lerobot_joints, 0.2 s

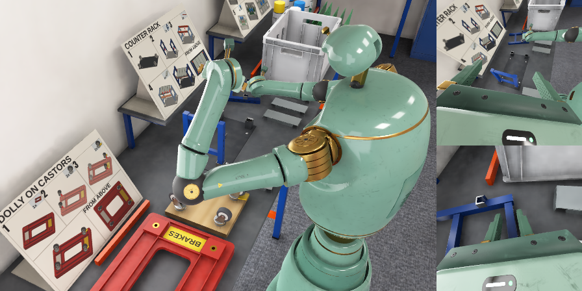R joints 56 24 -46 52 17 -88 -67, 670 -434 26, 42 -70 -57, -86 -52 0, 32. L joints 77 52 -15 131 -119 109 -36, 412 182 461, 54 -65 -54, -84 -43 -33, 110. Torso joints 305. Base. Camera -228 993 1074, 48 -60 -64, -77 -63 1
{"right_j1.pos": 56.1, "right_j2.pos": 23.6, "right_j3.pos": -46.3, "right_j4.pos": 52.5, "right_j5.pos": 16.6, "right_j6.pos": -88.1, "right_j7.pos": -66.6, "right_grip.pos": 29, "left_j1.pos": 77.4, "left_j2.pos": 52.4, "left_j3.pos": -14.7, "left_j4.pos": 130.7, "left_j5.pos": -119.0, "left_j6.pos": 108.5, "left_j7.pos": -35.6, "left_grip.pos": 100, "t1.pos": 305.3, "forward.pos": 0.0, "left.pos": 0.0, "turn_left.pos": 0.0}

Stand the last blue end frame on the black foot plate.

{"right_j1.pos": 56.3, "right_j2.pos": 23.4, "right_j3.pos": -46.7, "right_j4.pos": 51.0, "right_j5.pos": 16.1, "right_j6.pos": -86.4, "right_j7.pos": -66.8, "right_grip.pos": 29, "left_j1.pos": 77.4, "left_j2.pos": 52.4, "left_j3.pos": -14.7, "left_j4.pos": 130.7, "left_j5.pos": -119.0, "left_j6.pos": 108.5, "left_j7.pos": -35.6, "left_grip.pos": 100, "t1.pos": 305.3, "forward.pos": 0.0, "left.pos": -0.3, "turn_left.pos": 0.0}
